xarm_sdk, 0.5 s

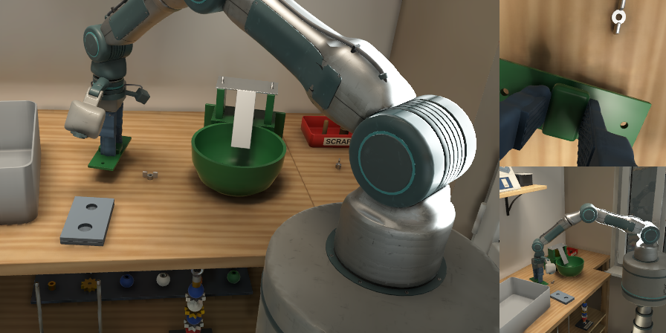R 457 566 57, 0 1 -100, -100 -5 0, 31. Base. Camera -701 149 741, 86 8 -50, 14 -99 9
arm.set_servo_cartesian([457.4, 566.2, 56.7, 179.8, 0.7, -87.2])
arm.set_gripper_position(293)
base.move(0.0, 0.0, 0.0)

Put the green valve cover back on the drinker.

arm.set_servo_cartesian([485.6, 525.9, 172.8, 179.5, 0.3, -113.9])
arm.set_gripper_position(206)
